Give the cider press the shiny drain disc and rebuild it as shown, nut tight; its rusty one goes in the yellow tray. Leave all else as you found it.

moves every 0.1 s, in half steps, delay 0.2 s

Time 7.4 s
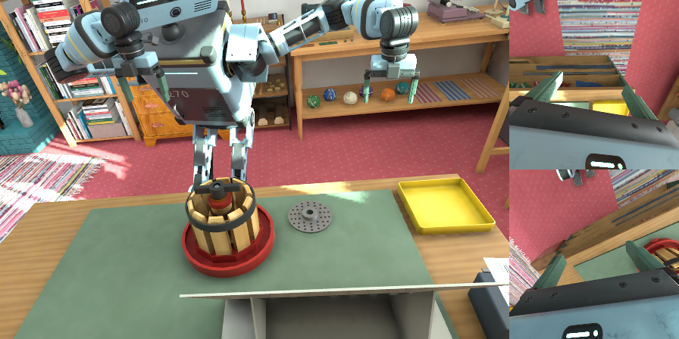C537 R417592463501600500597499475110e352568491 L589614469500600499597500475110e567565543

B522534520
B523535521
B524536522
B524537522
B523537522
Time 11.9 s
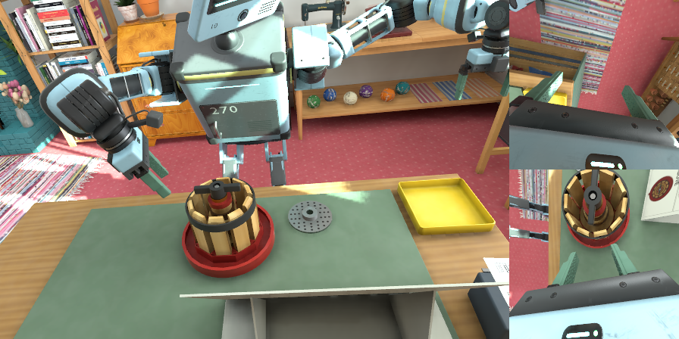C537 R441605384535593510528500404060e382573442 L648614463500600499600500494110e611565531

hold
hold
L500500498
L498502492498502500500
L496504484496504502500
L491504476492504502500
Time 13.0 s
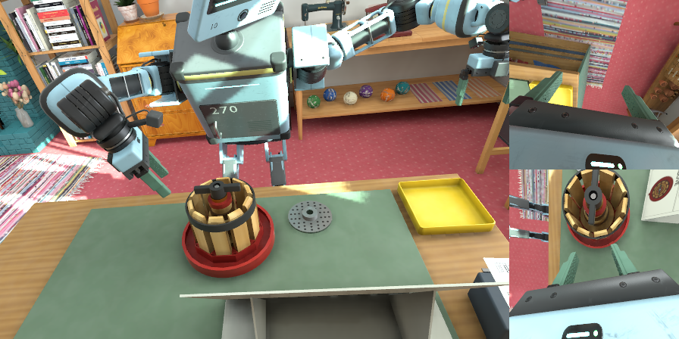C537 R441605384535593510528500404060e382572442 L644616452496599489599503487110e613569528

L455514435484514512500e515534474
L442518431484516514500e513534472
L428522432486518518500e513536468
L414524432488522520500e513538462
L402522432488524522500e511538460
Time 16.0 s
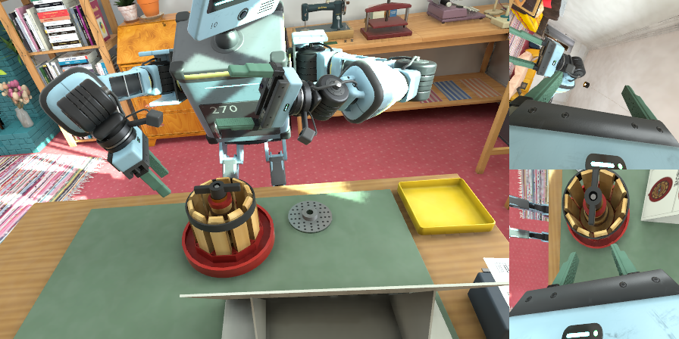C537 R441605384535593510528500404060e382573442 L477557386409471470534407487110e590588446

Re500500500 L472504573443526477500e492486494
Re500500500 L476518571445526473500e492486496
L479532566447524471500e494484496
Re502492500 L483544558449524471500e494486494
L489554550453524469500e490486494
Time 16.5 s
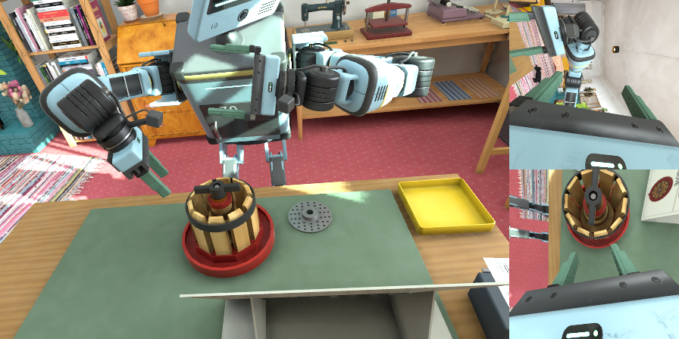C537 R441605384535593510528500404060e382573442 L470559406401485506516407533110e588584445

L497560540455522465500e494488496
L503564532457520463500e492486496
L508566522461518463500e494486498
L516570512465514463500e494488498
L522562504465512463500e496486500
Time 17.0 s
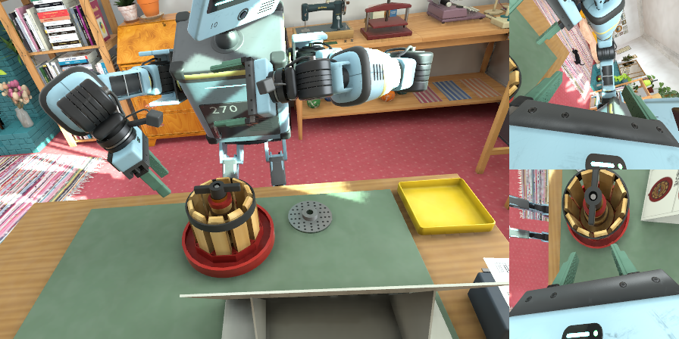C537 R441605384535593510528500404060e382572442 L470576417406524524499427568110e586581444

L526560495467512461500e492488496
L530558489469510463500e494488498
L532554483473506465500e496488500
L536548479475504465500e494490498
L536540477475504467500e494490498
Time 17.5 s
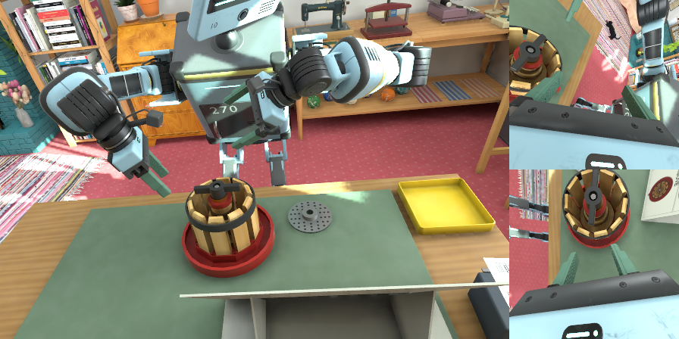C537 R441605384535593510528500404060e382572442 L478592415423561519486454588110e584578444

L537534475477502468500e494490498
L537530475481500470500e496490500
L535524475481500472500e496490500
L533520475483500474500e494492498
L531514475485498476500e492492496
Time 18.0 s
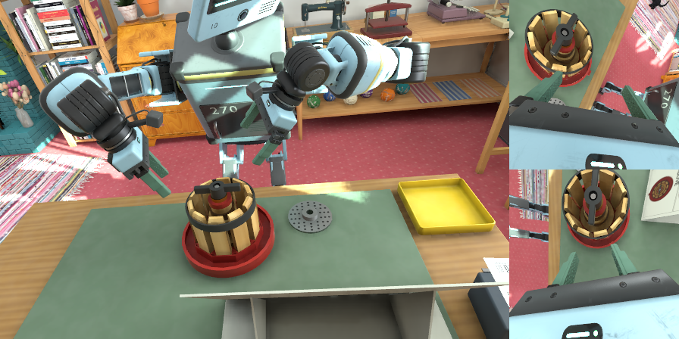C537 R441605384535593510528500404060e382572442 L488602408444583505478479595110e583575444

L530510479488498478500e496496498
L526508481490498482500
L524506483490498486500
L520504486492498488500
L514502490494498490500
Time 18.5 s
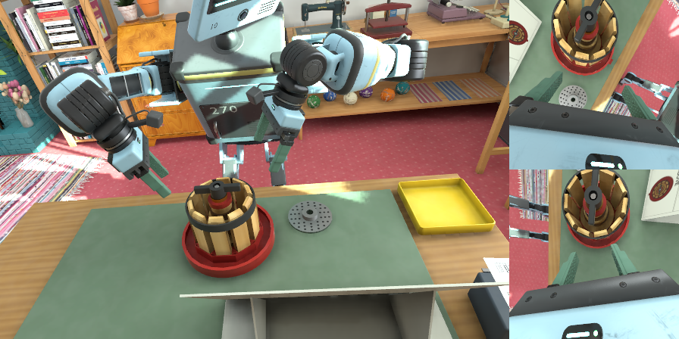C537 R441605384535593510528500404060e382572442 L496604402460592494474495596110e582574444

L510502492496498492500
L506502496
hold
L502500500
hold
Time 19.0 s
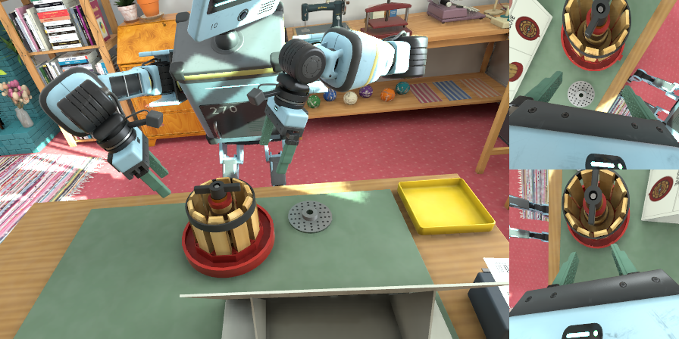C537 R441605384535593510528500404060e382572442 L498605400465593490472500596110e582572444

hold
hold
Le498514494
Le496522490
Le496524490
R502504498 L496502496500500500460e492524488
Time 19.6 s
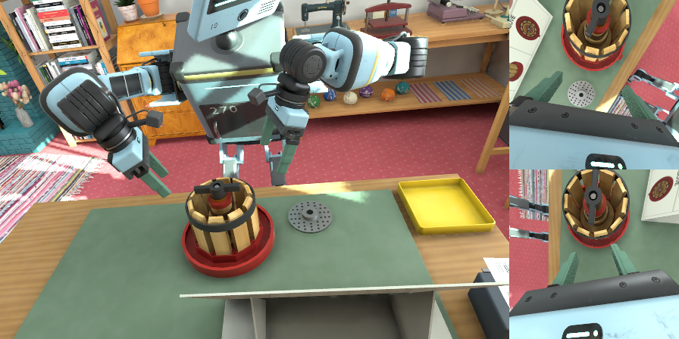C537 R441605384535593510528500404060e382572442 L498605400465593490472500596110e582575443

R508518492 L484514488500500498460
R514530484 L472524479500500498460
R514542482 L461534473500500500465
R510550486 L463542473
R506548492 L478546482
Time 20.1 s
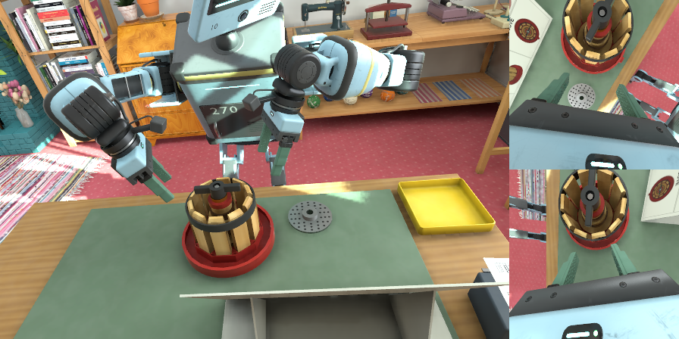C537 R443609382535593510528500404060e385575440 L494608397466594490472500596073e576580438

R504544498 L492548494
R502542500 L500548500
R502540502 L498544500
R508526502 L490530496
R514512504 L484514494
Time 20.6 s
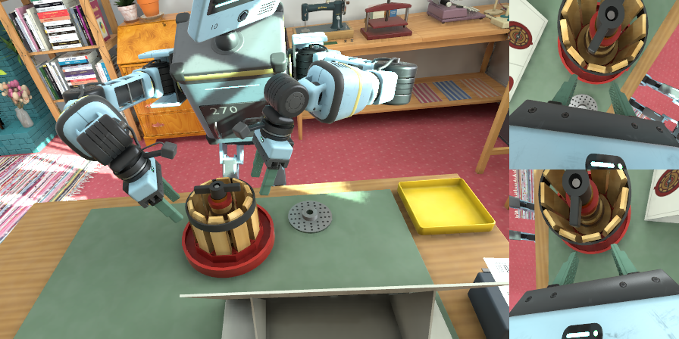C537 R445622380535593510528500404060e384581439 L489621394466594490472500596059e574586436

R516502506 L486504496
R514500506 L488502496
R512498504 L488500496
R514494504 L486494496
R516476504 L488476496
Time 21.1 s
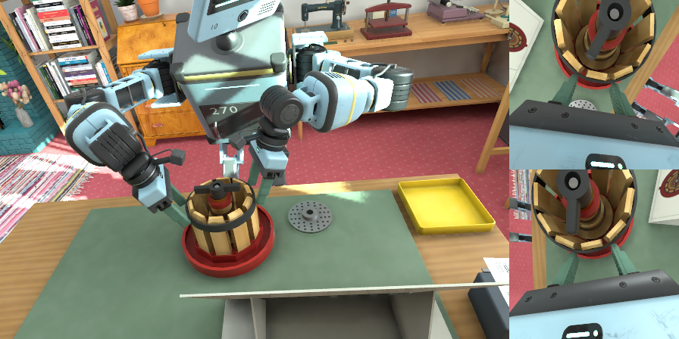C537 R447625381534593510527500404060e385582439 L486624393466594490472500596060e572587435

R516454506 L488456498
R516440508 L488440500
R514436508 L486432500
R514434506 L484430498498500504500
R508436506502496496500 L478436500498498504500
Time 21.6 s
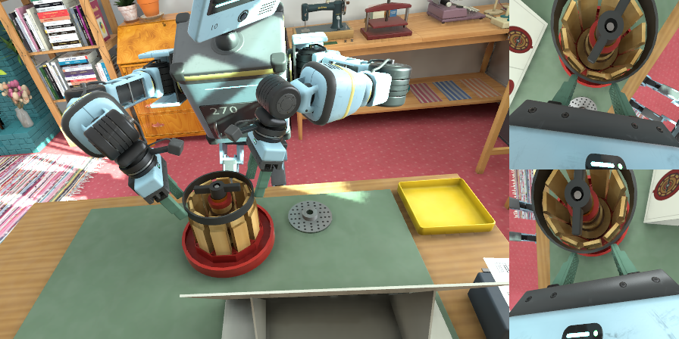C537 R447615381533594509527500404061e387576439 L486615393468594491472500596060e569581435

R490450508502492496500 L460450509498494504500e470466495
R470466511502488496500 L436466515498490504500e462468493
R442484511502482496500 L406482522496486504500
R426496512502478494500 L387494528496480506500
R418502512502476494500 L381500531498478506500
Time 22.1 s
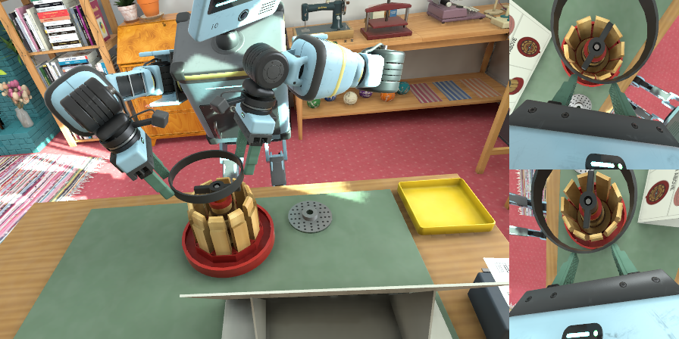C537 R440603381532594511533500405061e385571441 L478603396469595489466500594060e560573433

R418504514502474496500 L381502531498478506500
R420510514502472498500e466506513 L383508531496476504500
R422520512504470496500e472508513 L385516529496472504500
R426532510504468496500 L389526526496470506500
R432546507504464498500 L395538524496468506500
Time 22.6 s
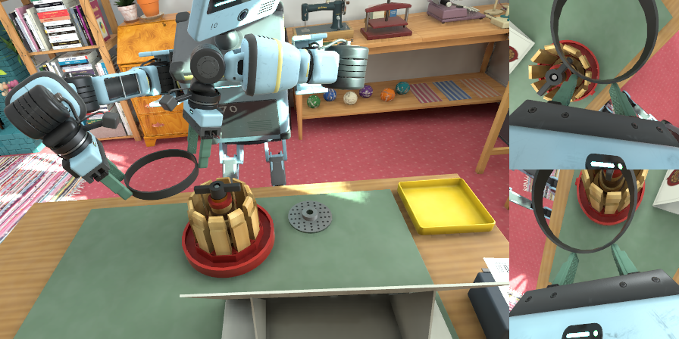C537 R414605383529594518553500415061e375573445 L449605406473595482447501585060e536568431

R442560507504464498500 L404552520496468504500
R452574509502468498500 L414566516496470504500
R466588509502474498500 L430582512496476504500e430524510
R480598510504480498500 L446594505496482504500e444538505
R492602508504484498500 L464602499496488504500e462566495
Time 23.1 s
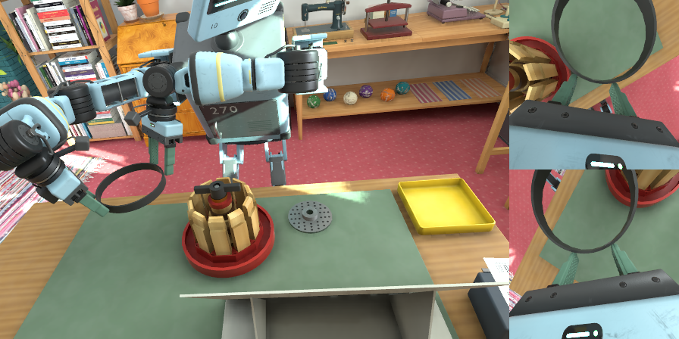C537 R396621384523594525573500432061e370582445 L424619415478594475426501567060e512571434

R500598508504488498500e498526496 L474604495496492504500e474576493
R504576508e498538498 L482582492496494504500e482558494
R506554510504494496500e498542498 L486554492e490546498
R508528510 L490524490e494528498
R510510510 Le500508500
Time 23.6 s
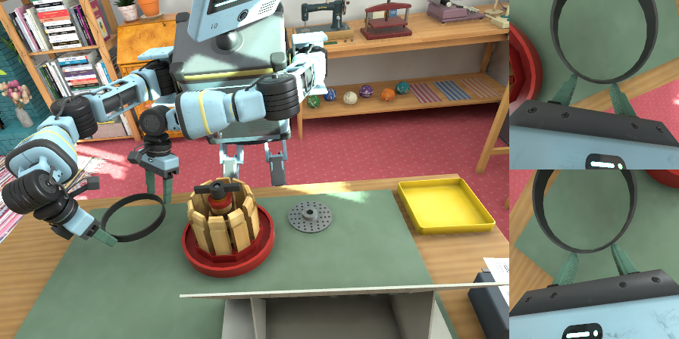C537 R393644384520594527579500439061e368592445 L417645417480594473420500561060e505587433

R510502510504498498500 L496496488
hold
hold
hold
hold
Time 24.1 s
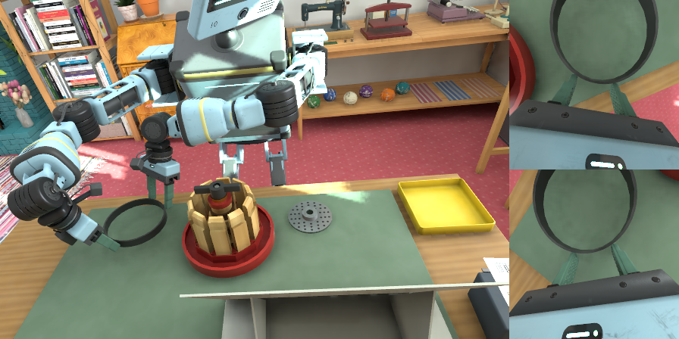C537 R393647384520594527579500439061e368592445 L417647417480594473420500560060e505588433

R510516510 L496510488
R510530510 L496524488
R510532508 L494526488
R510522508 L494518488
R510518510 L496512488
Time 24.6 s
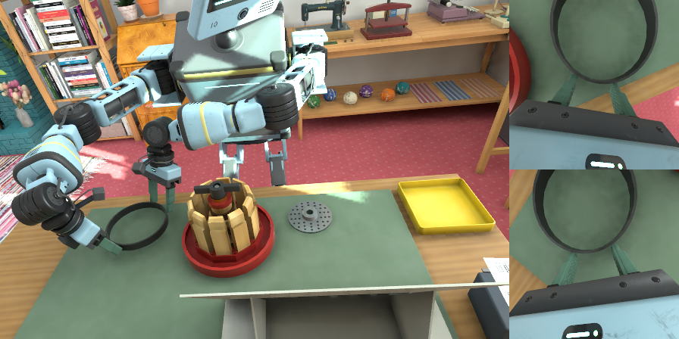C537 R392651384520594527579500439061e369595445 L417652417480594473420500560060e505591433

R510516508 L496510490
R506510500 L500504496
R500502494 L506500504496500502500
R492496486 L512496514
R488492484 L516488518
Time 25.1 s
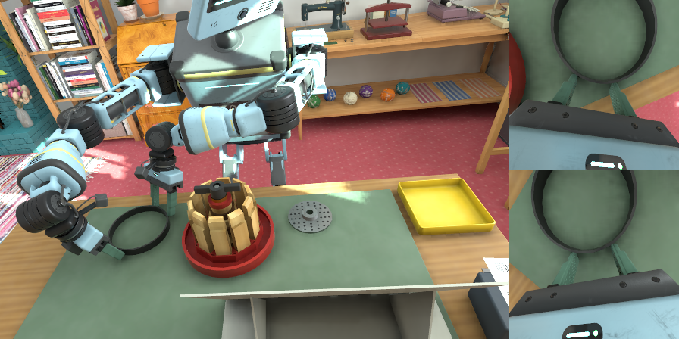C537 R392654383521594528580500440060e371596444 L417654418479594472420500560059e505592433

R492478488 L510466512
R496462494 L506444502500502498486
R498458498 L514440492502512496500
R500466500 L526444483502522494500
R502480500 L536448477502528492500
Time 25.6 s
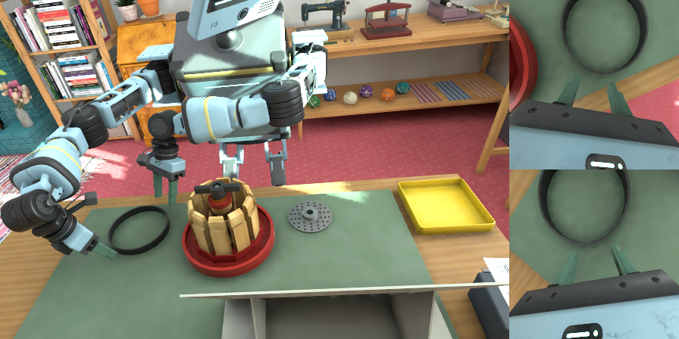C537 R390647380521593528580500440060e375593442 L420644419479594472423501563045e509586432

L539448473504532490500
L539446473504534490500
L541446471502534490500
L541446471504534490500
L541446471504534490500
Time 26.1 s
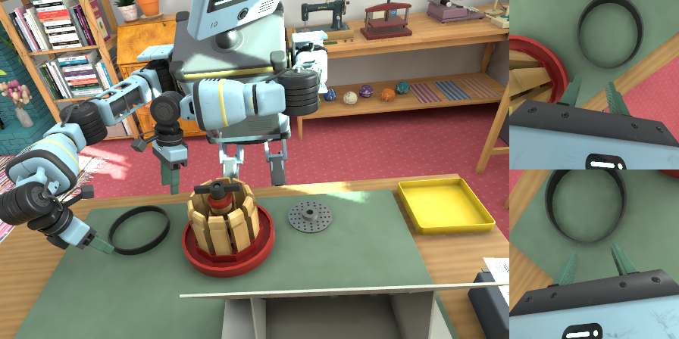C537 R391645380521593529580500440060e375592442 L431629412480596481445506583045e519579430

L541446471502534490500
L541448473502534490500
L541448473504534490500
L541452473504534490500
L541462471502534490500
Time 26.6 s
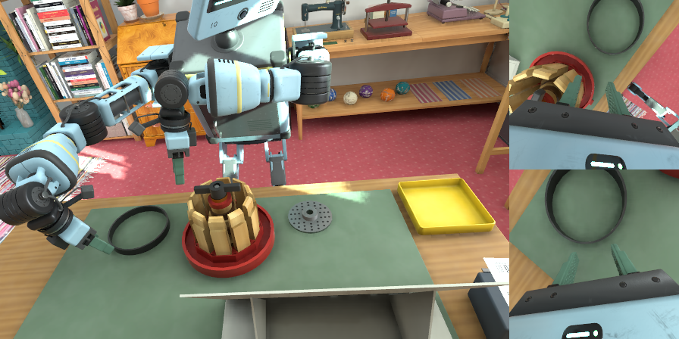C537 R391645380521593529580500440060e375592442 L442614404484598490476506597045e525574430

L541472471502532490500
L543484471504532490500
L543492471502534490500
L543496471502534490500
L543498471502534490500
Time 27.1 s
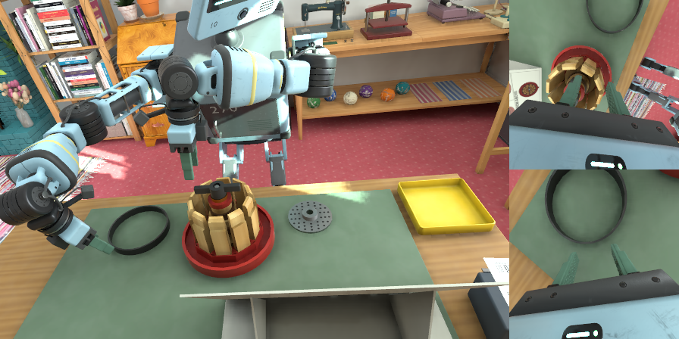C537 R391645380521593529580500440060e375592442 L454607396491600496508505600045e527571430

L541500471502534490500
L539500473502532490500
L534500477502526492500
L524498483502518494500
L512498492
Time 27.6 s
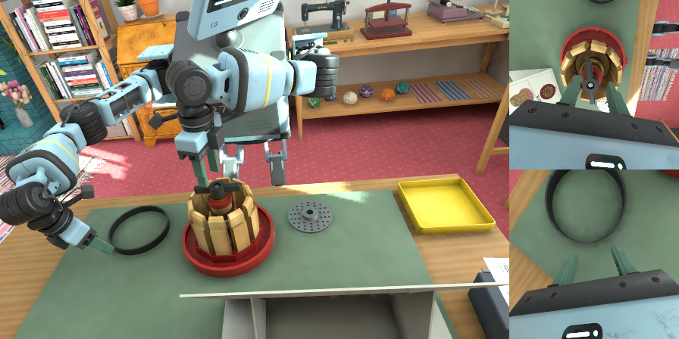C537 R391645380521593529580500440060e375592442 L465607388499600500538501593045e528571430

L502500500500502498500
hold
hold
L500512500
L500526500
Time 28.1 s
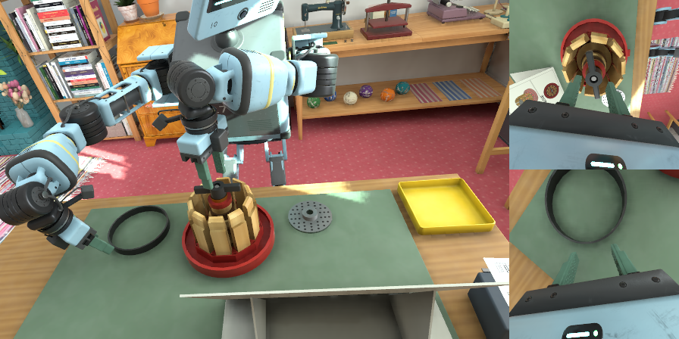C537 R391645380521593529580500440060e375592442 L466607388501600500541500591045e527571430

L500534500
L500534500
L500530500500500502500
L500524500
L500514500
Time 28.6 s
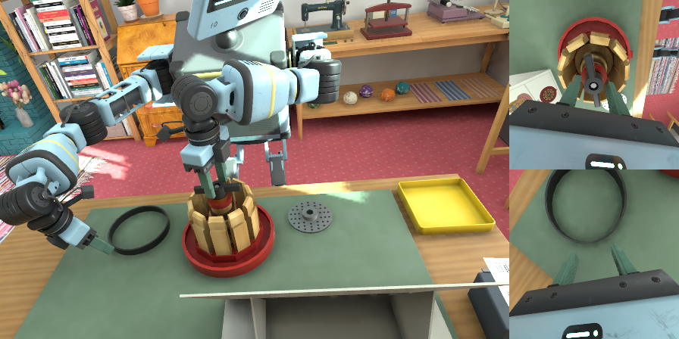C537 R391645380521593529580500440060e375592442 L466615388500600500541500591045e530575429

hold
hold
L500500500500500500460
L500500500500500500460
L500500500500500500463
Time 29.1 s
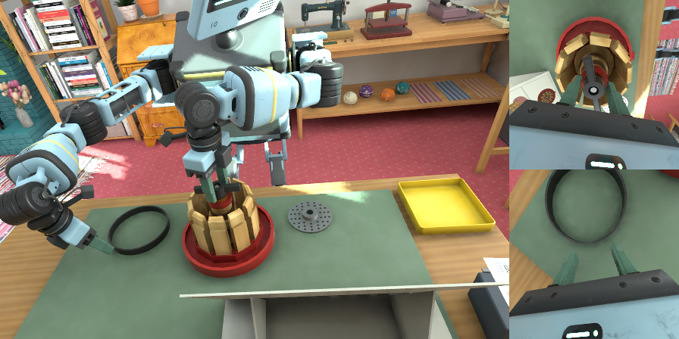C537 R391645380521593529580500440060e375592442 L466617388500600500541500591037e530576429

hold
L500500500500496500500
L500500500500468500500
L500498500500438500500
L500498500500426500500
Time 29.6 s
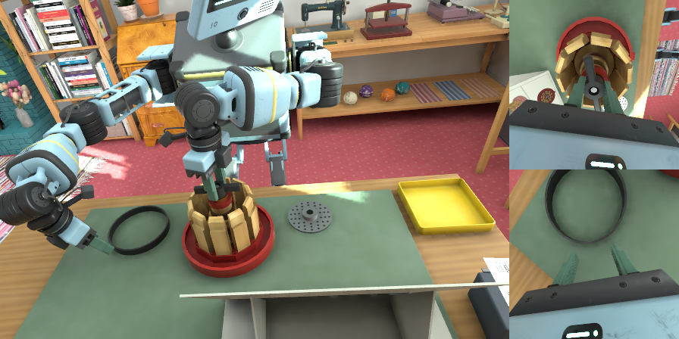C537 R391645380521593529580500440060e375592442 L466617387500600500532500595031e530576429

L500498502500424500500
L500498502500424500500
L500498502500430500500
L500498502500456500500
hold
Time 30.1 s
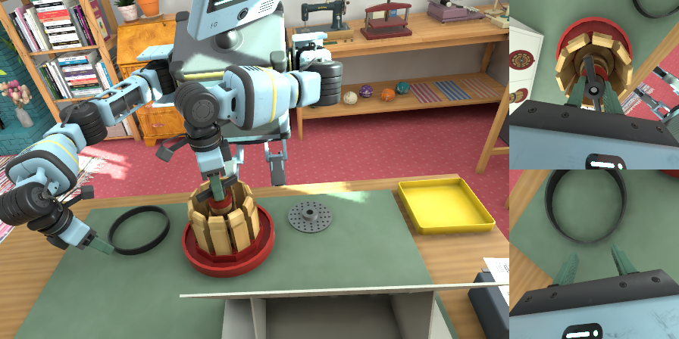C537 R391645380521593529580500440060e375592442 L466617387500600500463500593031e530576429

hold
hold
L500500502500500500540
L500500502500500500540
L500500500500502500540
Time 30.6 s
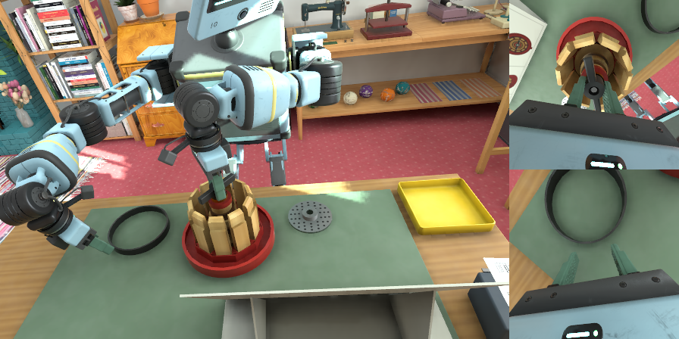C537 R391645380521593529580500440060e375592442 L466617387500600500456500590041e530575429

L500500500500502500540
L500500500500500500540
hold
hold
hold
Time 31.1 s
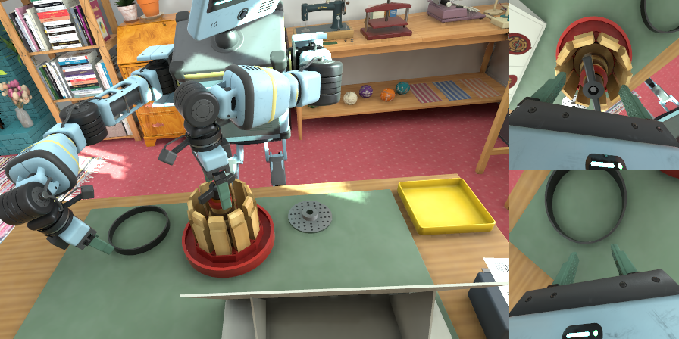C537 R391645380521593529580500440060e375592442 L466616388500600500457500590110e530575429

L502496514500504500500
L505492536500512500500
L513490552500516500500
L525494553500516500500
L525498557502516500500e550492505
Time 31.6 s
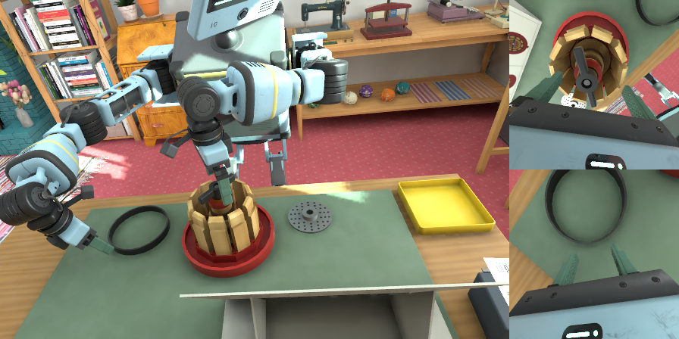C537 R391645380521593529580500440060e375592442 L468615394500600500463500593110e535575429

L509500568502516500500
L481498566502516500500
L455496553500518500500
L441500527500518500500
L436500493502516500500
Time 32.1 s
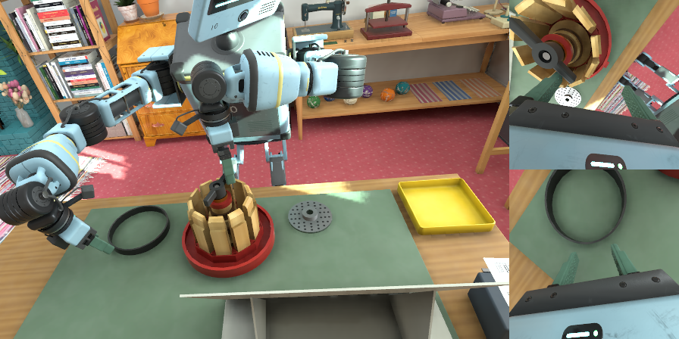C537 R391645380521593529580500440060e375593442 L467614410500600500479500598110e540573430

L447500463502516500500
L469500441500518500500
L501500432500518500500
L533500433498516500500
L559500447498516500500
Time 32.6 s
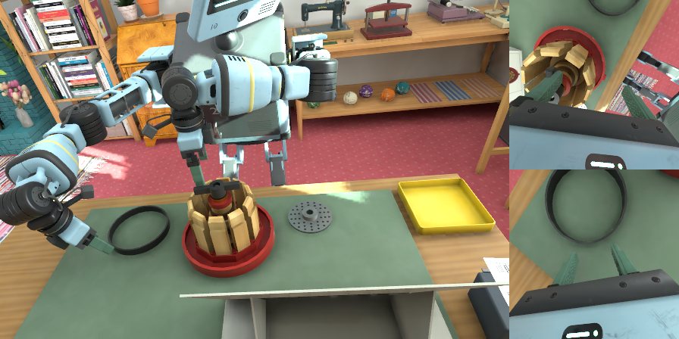C537 R391645380521593529580500440060e375593442 L456614401501600501495499600109e526574430

L577498470500516500500
L580498504500516500500
L573498534500516500500
L549498557500516500500
L520498570500516500500
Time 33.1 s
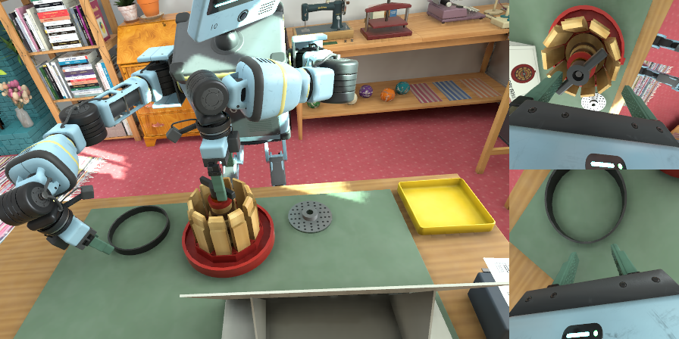C537 R391645380521593529580500440060e375593442 L475614396500600500511500599110e543575429

L487498568500516500500
L461498555502516498500
R498500500 L443498527502516498500
L434500497500516500500
L443500467500518502500
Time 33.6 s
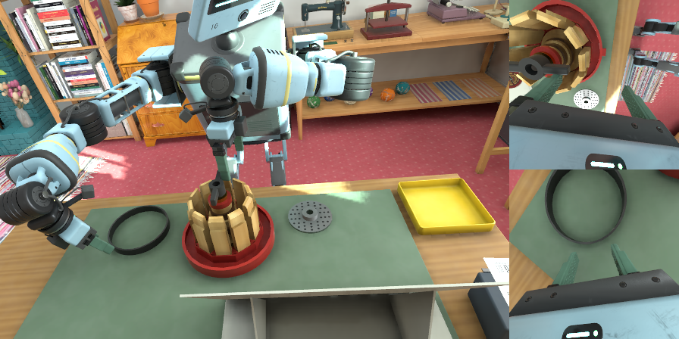C537 R391645380521593529580500440060e375593442 L471614411501600500526500597110e544575429

L465500441500518500500
L494500426500516500500
L524500425500516500500
L553500441500516500500
L573498464500516500500
